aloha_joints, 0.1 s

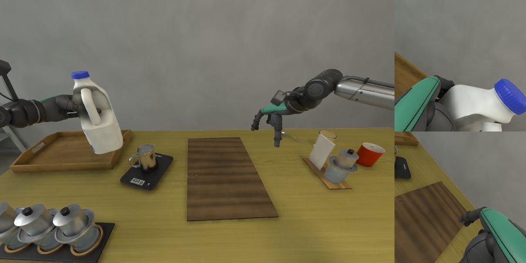R joints 115 58 -101 96 87 -57 20, 596 -237 415, 0 0 -100, 94 34 0, 92, tips 15 -7 124, 24 100 126, 6 100 126, -10 40 66, -22 39 60. L joints 56 79 -40 100 90 -26 78, 627 328 514, 50 -81 -29, -83 -54 8, 61, tips 6 -5 123, 21 -80 126, 4 -82 126, -13 -86 122, -27 -89 109. Torso joints 231. Base. Head 0 24. Camera 156 -5 703, 85 0 -53, 0 -100 0
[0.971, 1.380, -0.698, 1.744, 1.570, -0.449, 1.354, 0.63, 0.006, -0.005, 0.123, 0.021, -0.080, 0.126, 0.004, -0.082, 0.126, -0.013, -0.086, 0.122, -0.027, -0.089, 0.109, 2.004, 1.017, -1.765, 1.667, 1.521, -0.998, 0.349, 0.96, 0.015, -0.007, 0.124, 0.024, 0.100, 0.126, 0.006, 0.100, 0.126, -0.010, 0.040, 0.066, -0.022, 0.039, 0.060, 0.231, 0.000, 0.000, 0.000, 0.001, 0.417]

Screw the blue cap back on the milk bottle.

[0.975, 1.387, -0.694, 1.749, 1.578, -0.461, 1.356, 0.48, 0.016, -0.049, 0.115, 0.020, -0.055, 0.121, 0.005, -0.066, 0.122, -0.013, -0.082, 0.122, -0.026, -0.087, 0.110, 2.006, 1.022, -1.765, 1.675, 1.518, -0.999, 0.351, 0.96, 0.015, -0.007, 0.124, 0.024, 0.100, 0.126, 0.006, 0.100, 0.125, -0.010, 0.040, 0.066, -0.021, 0.039, 0.059, 0.231, 0.013, 0.050, 0.005, 0.000, 0.417]
